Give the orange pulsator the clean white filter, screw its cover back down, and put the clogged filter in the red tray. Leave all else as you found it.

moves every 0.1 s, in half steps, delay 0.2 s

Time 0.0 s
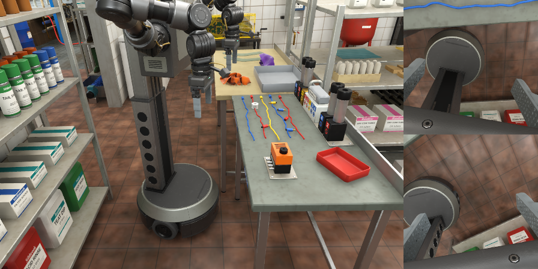C531 R499608467500600500468500405110e441518461 L534600566500600500468500405110e544502623

hold
B501500497
B503500490
R500500500 B505500480
B508500470
B511500460
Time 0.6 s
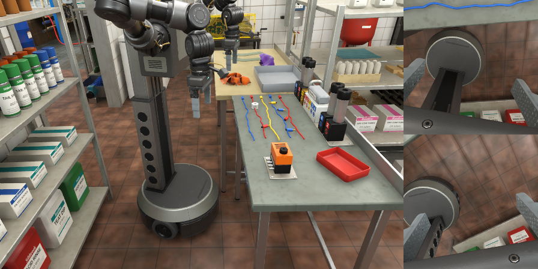C531 R497608466500600500465500406110e439518461 L534600564500600500465500406110e545502621

R496500497 B514499451
L499500498 B516499442
B518499436
B520499430
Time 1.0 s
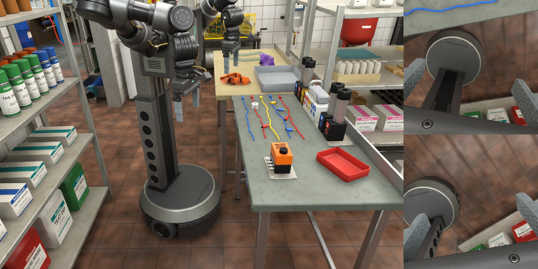C531 R481608459500600500453500412110e423519462 L532600550500600500453500412110e550502605

R498500501 B522499424
B523498419
L499500498 B523498416
B524498415
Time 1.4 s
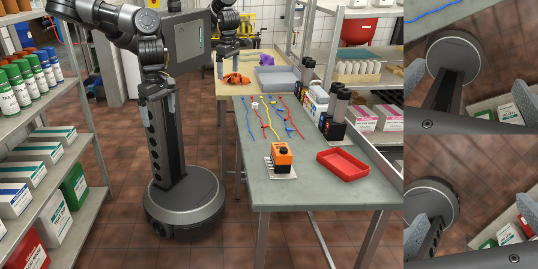C531 R456608452500600500435500424110e399519467 L525600530500600500435500424110e554502580

B523498417
B523498417
B523498418
B522498423
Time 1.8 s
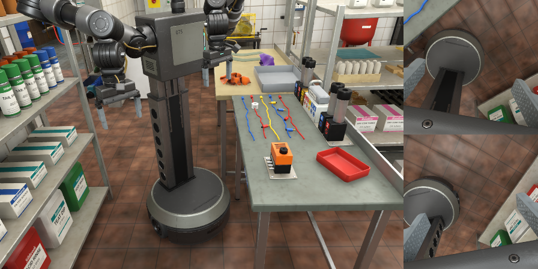C531 R425608451500600500419500442110e374519480 L511600510500600500419500442110e552502551

B521498427
B519498433
B517499440
B515499447
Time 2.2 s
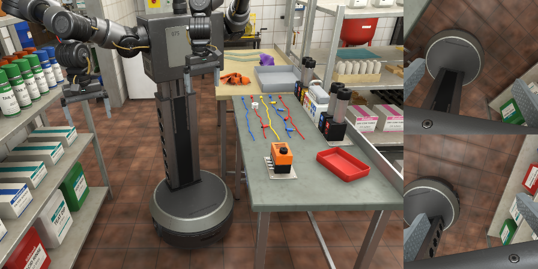C531 R399608456500600500408500461110e356519495 L496601495500600500408500461110e545502527

R503498501 B512499456
L504500503 B510499464
B507499475
B505499485
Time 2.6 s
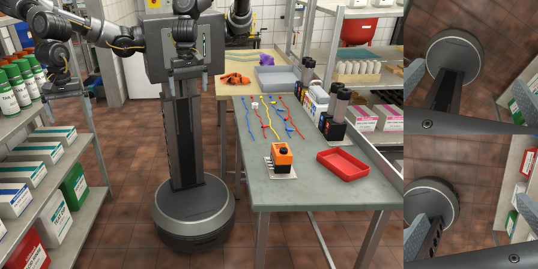C531 R384608462500600500404500473110e346519506 L485601488500600500404500473110e538502513

R504500500 L503500501
hold
hold
R500498500
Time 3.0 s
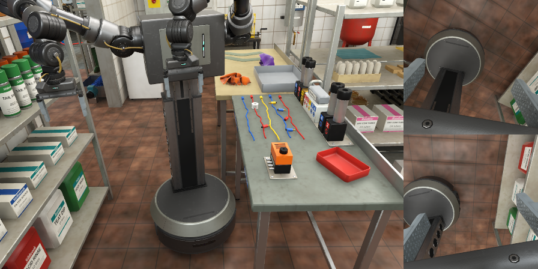C531 R381608463500600500403500476110e345518508 L483601487500600500403500476110e536502510

hold
hold
hold
hold
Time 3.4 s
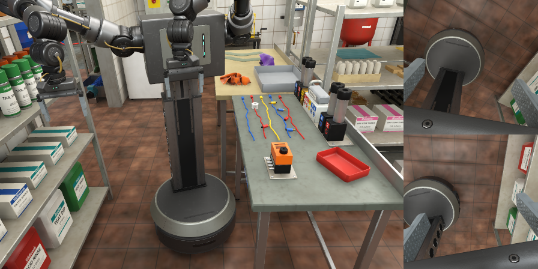C531 R381608463500600500403500476110e345518508 L483601487500600500403500476110e536502510

L540514485500488500468 B500500500
L577530471500476500500
L602540462500470500500
L603540461500470500500
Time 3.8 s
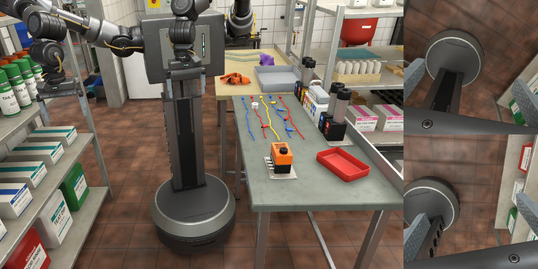C531 R381608463500600500403500476110e345518508 L490603484500600500405500468110e542504508

L602540464500470500500
L599538465500468500500
L598538464499468498500
L597538462499470498500
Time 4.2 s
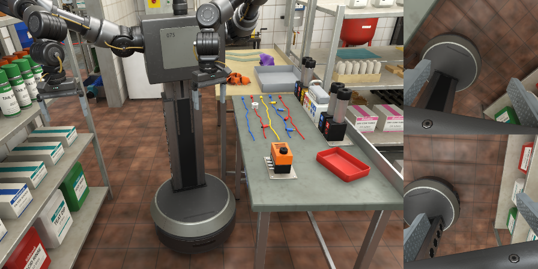C531 R381608463500600500403500476110e345518508 L510611477499600500414500449083e558510505

L600540463500470500500
L600538463500470500500e561528502
L600538463500470500500
L598538464499470498500
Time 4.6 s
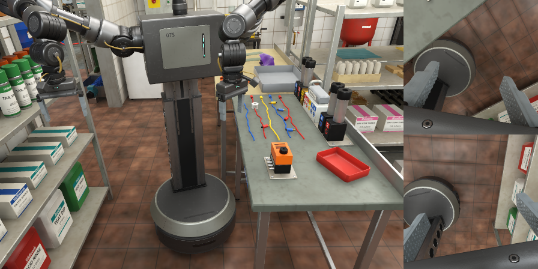C531 R381608463500600500403500476110e345518508 L530619469500600501427500432078e571516505

L598538464499470498500e564552500
L598538464499470498500
L596538464498470501500
L591536467498472501500e544544503
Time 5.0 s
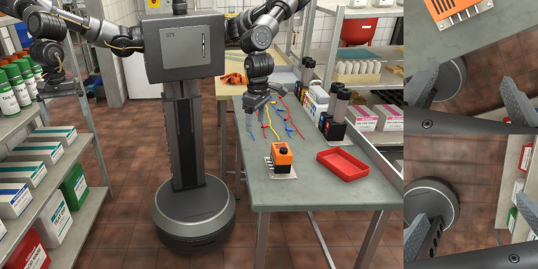C531 R381608463500600500403500476110e345518508 L549627462500600501443500418078e583526505

L572528474500478500500e537544502
L547518482499486498500e522532500
L522508491499492498500
L507502497
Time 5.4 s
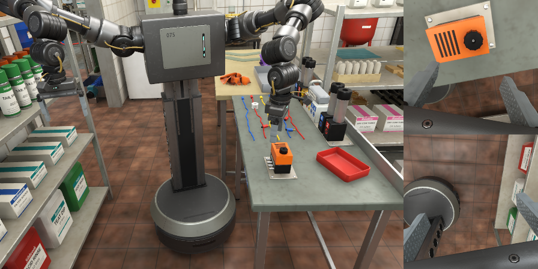C531 R382608463500600500403500476110e345518508 L565633457500600500456500410078e590534506

hold
hold
hold
L509522496500500500468
L518546491
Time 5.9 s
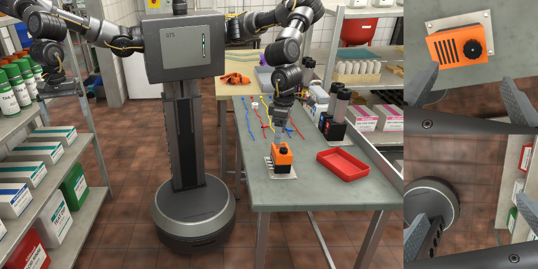C531 R381608463500600500403500476110e345518508 L565633456500600500458500409078e590534506

L522556491
L521548492
L513538496
L504530500
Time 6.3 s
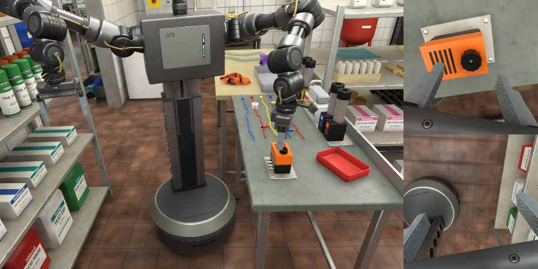C531 R381608463500600500403500476110e345518508 L569642455500600500458500409051e591541504

L500518500
L498510501
L500504500
hold
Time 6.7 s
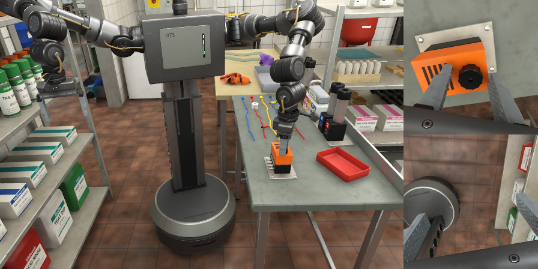C531 R381608463500600500403500476110e345518508 L570647455500600500458500409046e591544503

hold
L500500500500500500473
hold
hold
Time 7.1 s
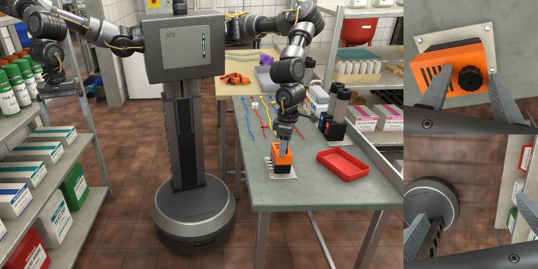C531 R381608463500600500403500476110e345518508 L570647455500600500458500409046e591544503

hold
hold
hold
L500498500500476500500
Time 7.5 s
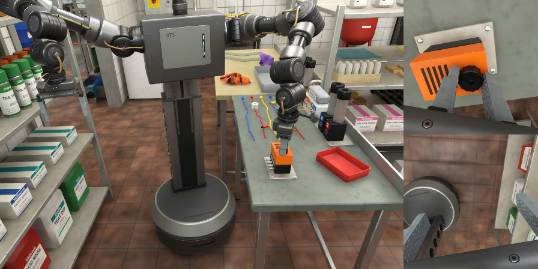C531 R381608463500600500403500476110e345518508 L570647455500600500458500409029e591544503

L499498498498434501500e519522506
L499496498500398500500
L499496498500384500500
L499496498498384501500
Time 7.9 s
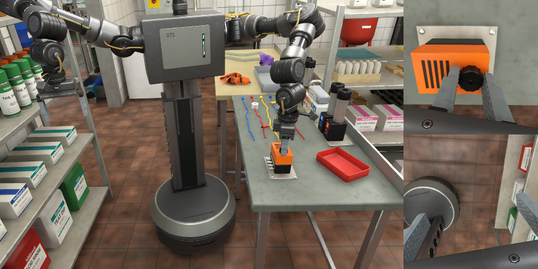C531 R381608463500600500403500476110e345518508 L570647455500600500494500400028e593548503

L499494498500384500500
L499494498500382500500
L499492498500382500500
L499492498500384500500e505514502
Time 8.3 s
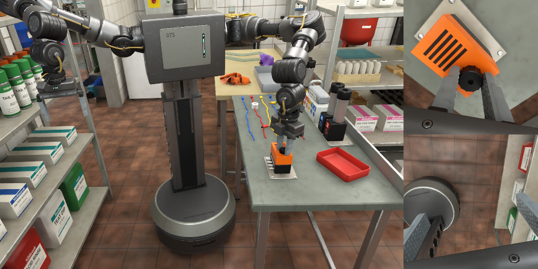C531 R381608463500600500403500476110e345518508 L570647455500600500568500427028e596553504

L499492498500386500500e503508501
L499492498500384500500e500500500
L499492498500384500500e497494499
L499492498499384498500e497492499
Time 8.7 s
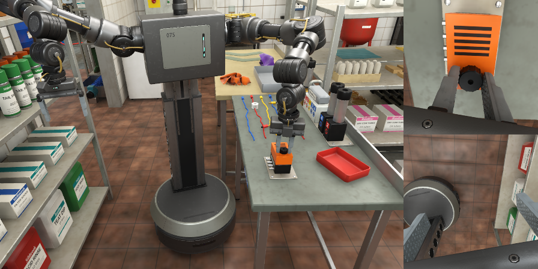C531 R381608463500600500403500476110e345518508 L570647455500600500600500497028e597556504

L499492498499386498500e497494499
L499492498500384500500e497494499
L499492498500384500500e497494499
L500492500499384498500
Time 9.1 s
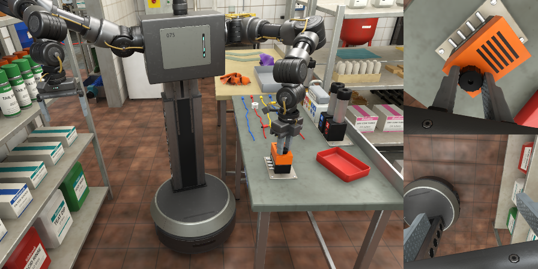C531 R382608463500600500403500476110e345518508 L570647455500600500571500570028e597555504

L500492500499386498500e497494499
L500492500500384500500e497492499
L500492500500384500500e497490499
L500492500500384500500e500498500
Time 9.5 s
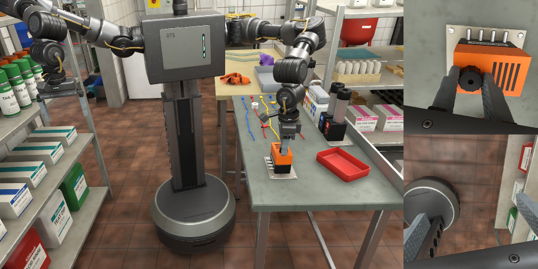C531 R382608463500600500403500476110e345519508 L570647455500600500499500600028e597555505

L500492500500384500500e497492499
L500492500500382500500e497494499
L500492500500384500500e497492499
L500492500500384500500e500500500
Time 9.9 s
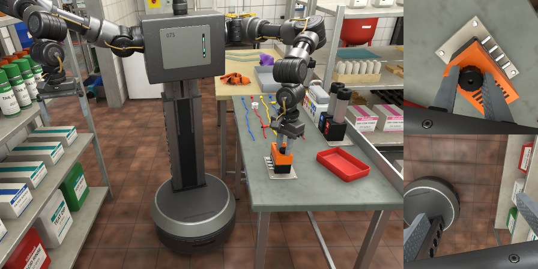C531 R381608463500600500403500476110e345518508 L570647455500600500427500569028e597555505

L500492500500384500500e497494499
L500492500500384500500e500500500
L500492500500384500500e503508501
L500492500500408500500e503508501
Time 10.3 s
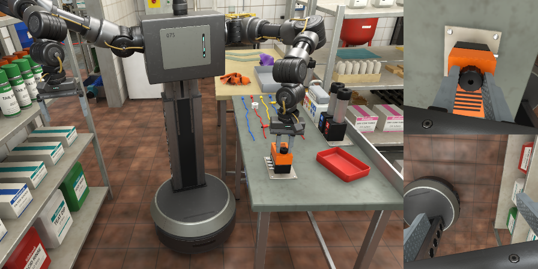C531 R381608463500600500403500476110e345518508 L570647455500600500400500496028e597555504

L500492500500450500500e500504500
hold
hold
hold
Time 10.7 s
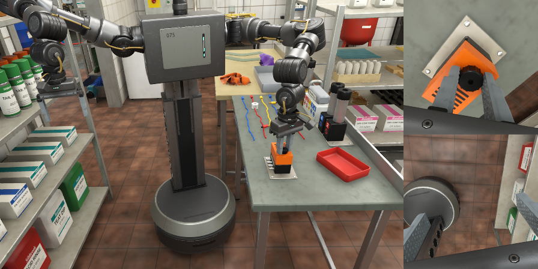C531 R381608463500600500403500476110e345519508 L570647455500600500411500455028e597557505

L500492500500502500510
hold
hold
hold
L500502500501506502500
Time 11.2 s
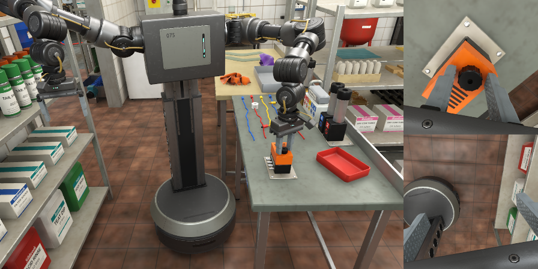C531 R381608463500600500403500476110e345518508 L570646454500600500411500455038e597556505

L500504500501542502500
L501502502500582500500
L499502503500606500500
L498500501500612500500e492476497
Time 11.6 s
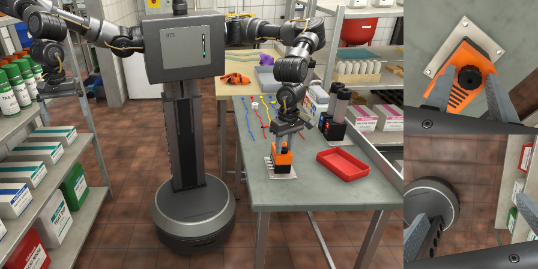C531 R381608463500600500403500476110e345519508 L570647454500600500404500472038e597556505

L500502500500610500500
L500500500500610500500
L501502502500612500500e490474498
L500502500500614500500
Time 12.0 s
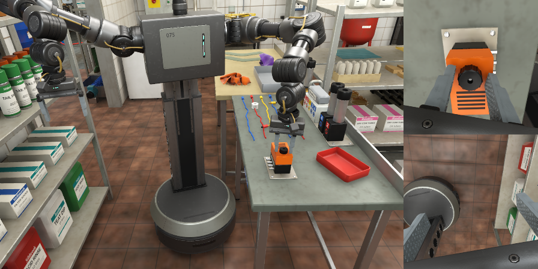C531 R381608463500600500403500476110e345518508 L570647455500600500411500546038e595552504

L500500500500612500500
L500500500500610500500e497496499
L500498500498612501500e503502501
L501500502500610500500
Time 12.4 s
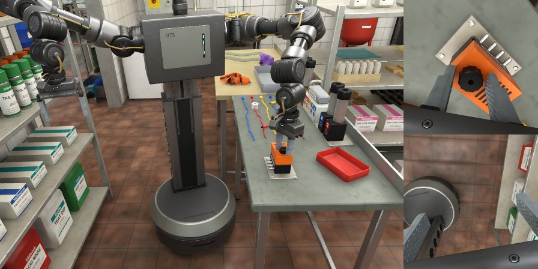C531 R381608463500600500403500476110e345518508 L570647455500600500469500595038e593548503

L501500502500612500500e503504501
L500500500500612500500
L500500500500610500500e503504501
L499498498500612500500
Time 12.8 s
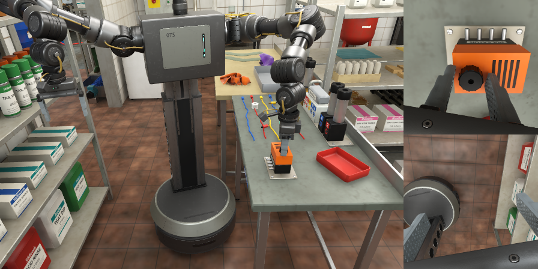C531 R381608463500600500403500476110e345519508 L570647455500600500544500590038e594548504

L501500502500610500500e503504501
L500500500498612501500
L501500502500612500500e503504501
L502498499500610500500
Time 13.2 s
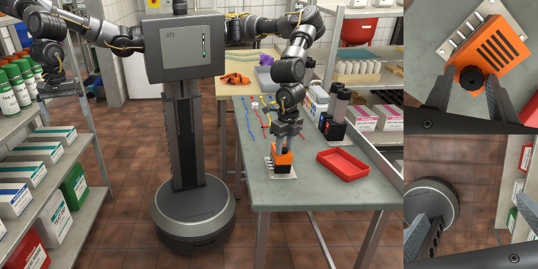C531 R381608463500600500403500476110e345519508 L570647455500600500594500534038e594548504

L500500500500612500500e503504501
L500500500500612500500
L500500500500612500500e503504501
L500498500500610500500
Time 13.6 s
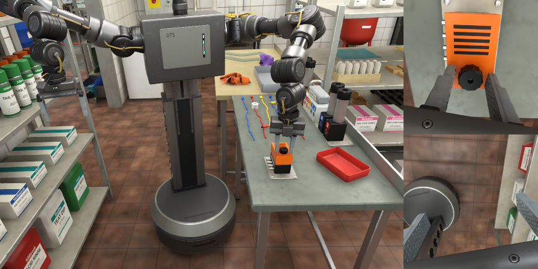C531 R381608463500600500403500476110e345518508 L570647455500600500591500458038e593548503

L500500500500612500500e503504501
L500500500500612500500
L500500500500612500500e503504501
L500500500500604500500
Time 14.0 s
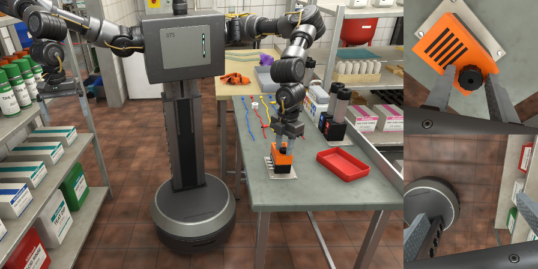C531 R381608463500600500403500476110e345518508 L570647455500600500536500407038e593548503

L500500500500568500500
L501500502500528500500
hold
L500500500500500500480
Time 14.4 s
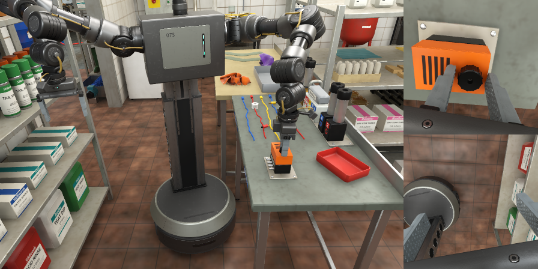C531 R381608463500600500403500476110e345518508 L570647455500600500479500402038e593547503

hold
hold
hold
hold
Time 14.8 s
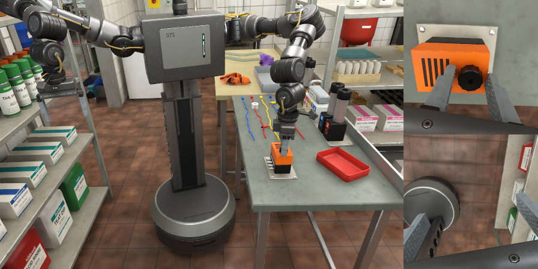C531 R381608463500600500403500476110e345518508 L570647455500600500478500402030e593547503

hold
L500498500500492500500
L500498500500454500500
L500498500500410500500
L500496500500386500500
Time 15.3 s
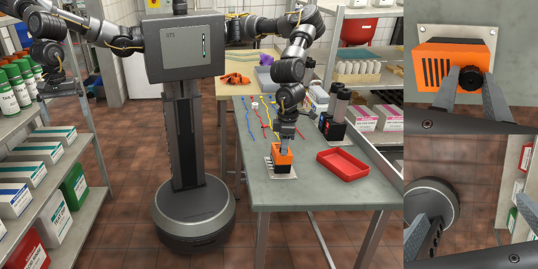C531 R381608463500600500403500476110e345518508 L570647455500600500482500402029e593548503

L500496500500380500500
L500494500500380500500
L500494500500380500500
L500494500500380500500e505514502
